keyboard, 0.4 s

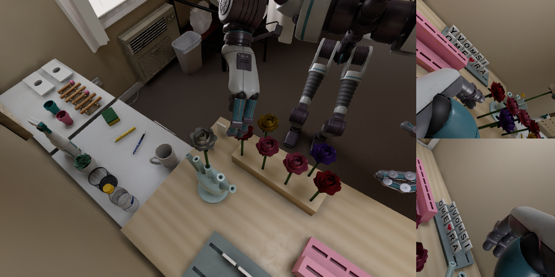R 16 469 353, -25 94 -23, 7 -22 -97, 77, tips 21 9 153, 30 106 155, 6 106 155. L 420 557 278, -79 15 59, 53 -34 78, 119, tips 21 14 152, 30 -130 154, 6 -130 154. Base. Camera 807, -9 84 53, 99 11 0

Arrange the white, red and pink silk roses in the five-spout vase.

R> d22 f51 w35 i1 e3
